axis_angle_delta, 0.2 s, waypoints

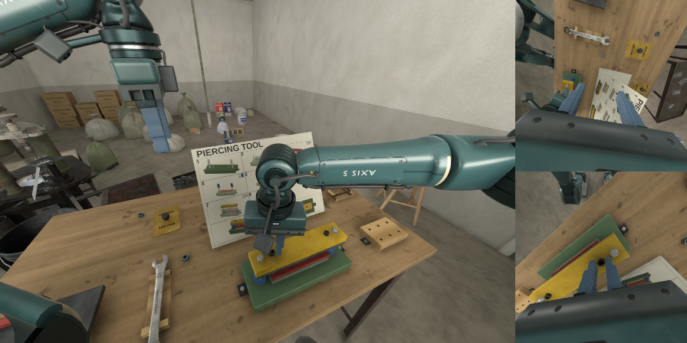R 351 44 128, 0 -1 -100, -20 98 -1, 17. L 367 259 359, 0 0 -100, 82 57 0, 58. Base. Camera 116 21 473, 83 20 -53, 23 -97 0

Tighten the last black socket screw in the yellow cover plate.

right position: 0.0 0.0 0.0; rotation: 0.00 0.00 1.00 30.5
left position: -0.1 0.0 0.0; rotation: -0.72 0.04 0.69 0.6
base: 0.1 0.0 -0.1
